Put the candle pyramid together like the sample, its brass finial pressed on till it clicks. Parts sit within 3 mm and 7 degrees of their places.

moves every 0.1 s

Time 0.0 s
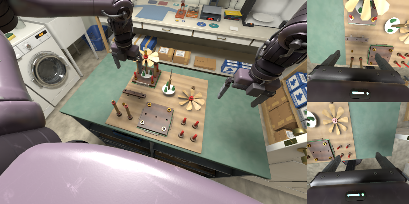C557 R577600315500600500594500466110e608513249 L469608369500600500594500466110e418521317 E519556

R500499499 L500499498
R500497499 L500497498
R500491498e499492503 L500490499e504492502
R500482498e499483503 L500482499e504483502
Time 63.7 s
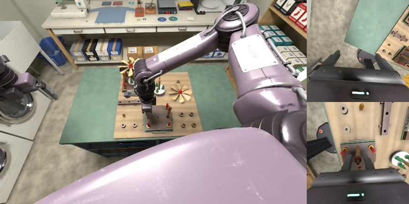C559 R491655327500600500496500600035e554547332 L384609314500600500592500538110e382521241 E477559

hold
hold
hold
R501486499
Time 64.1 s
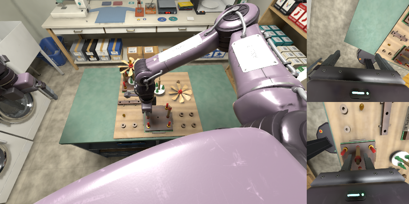C559 R491655327500600500496500600035e555547332 L384609314500600500592500538110e382521241 E477559

R502471501
R503459506e510477496
R506455513e511474494
R510462527
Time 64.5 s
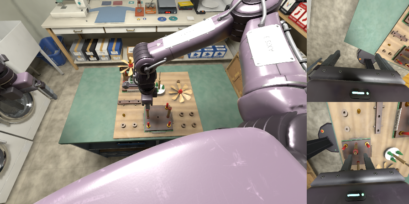C559 R492640330500600501496499600035e560537330 L384608314500600500592500538110e382521241 E477559

R514474540
R517484547
R518489550
R518490550
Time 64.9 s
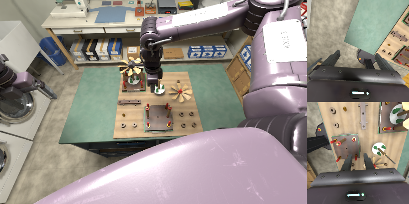C559 R499629351500600500496500600035e565533329 L384608314500600500592500538110e382520241 E477559

R518489549500500500500e494495500
R517489549
R516491548
R514500539
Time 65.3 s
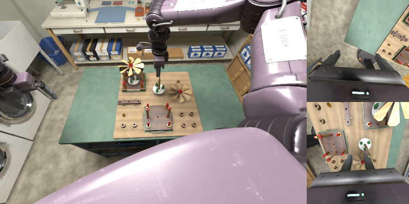C559 R506625373500600499496501600035e562532329 L384608314500600500592500538110e382520241 E477559

R511509530
R507514517
R503513505
R501507499
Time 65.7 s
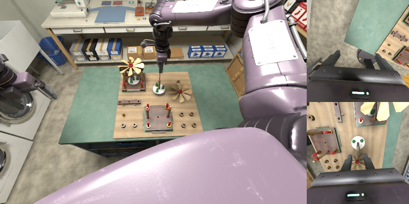C559 R510629382500600499496501600035e559535330 L385608314500600500592500538110e382520240 E477559

hold
hold
hold
hold
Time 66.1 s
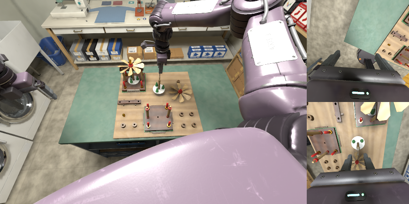C559 R509630382500600500496500600035e559535330 L384608314500600500592500538110e382520241 E477559

hold
hold
R500499498
hold
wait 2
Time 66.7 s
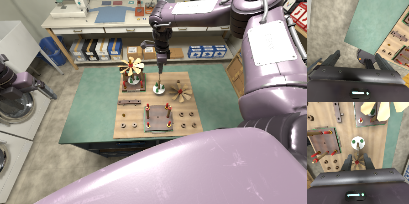C559 R509630382500600500497500600035e559535330 L385608314500600500592500538110e382520241 E477559

R500509498
R500519498
R501526499
R501528499
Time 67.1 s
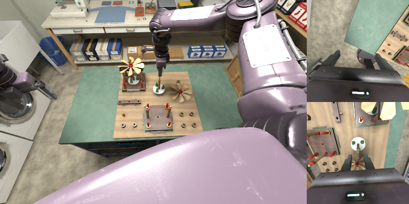C559 R509638382500600500497500600035e557540331 L384608314500600500592500538110e382520241 E477559

R501527498
R501524498
R501518499
R501511499
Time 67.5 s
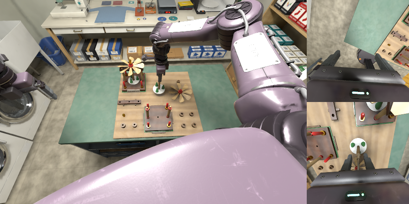C559 R509649381500600500496500600035e556546332 L385608314500600500592500538110e382520241 E477559

R501505498
hold
hold
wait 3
R501498499
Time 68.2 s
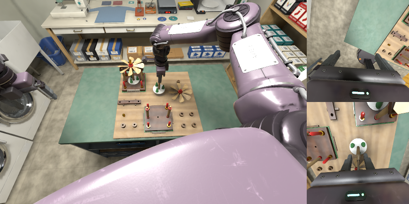C559 R509650381500600500496500600035e556547332 L384608314500600500592500538110e382520241 E477559

hold
hold
hold
R501499498500500500464
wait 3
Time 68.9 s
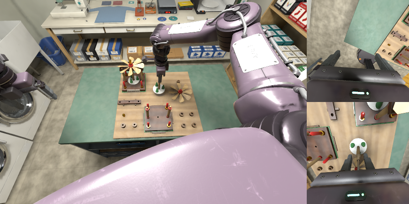C559 R509650381500600500496500600035e556546332 L385608314500600500592500538110e382520241 E477559

hold
hold
hold
hold
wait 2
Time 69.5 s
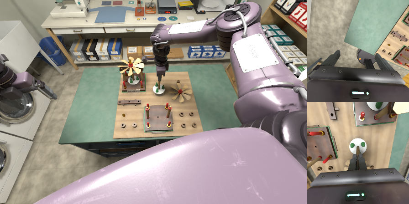C559 R509650381500600500496500600007e556546332 L385608314500600500592500538110e382520241 E477559

R500493499
R500484498
R500471497
R500462494
